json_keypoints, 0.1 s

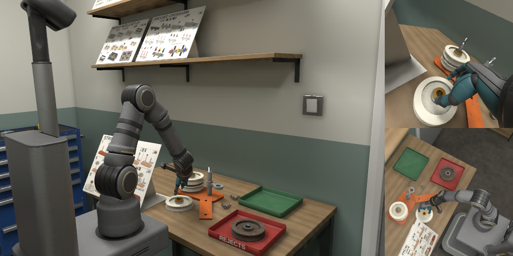R 439 126 76, -10 33 -94, 94 33 2, 34, tips 13 7 105, 13 71 105, 5 37 62. Base. Camera -411 -765 574, 71 68 -18, 68 -73 -2
{"arm": {"points": [450.6, 86.2, 188.5, 413.7, 116.7, 75.2, 464.2, 134.5, 76.3], "thumb": [13.0, 7.5, 104.7], "index": [12.6, 70.7, 105.3], "middle": [5.5, 36.5, 62.1]}, "base": [0.0, 0.0, 0.000]}

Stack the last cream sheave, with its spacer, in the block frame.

{"arm": {"points": [450.3, 86.3, 185.5, 413.2, 116.6, 72.2, 463.8, 134.5, 73.2], "thumb": [12.6, 7.2, 104.2], "index": [13.0, 70.9, 105.4], "middle": [4.7, 36.4, 62.1]}, "base": [0.1, -0.1, 0.000]}
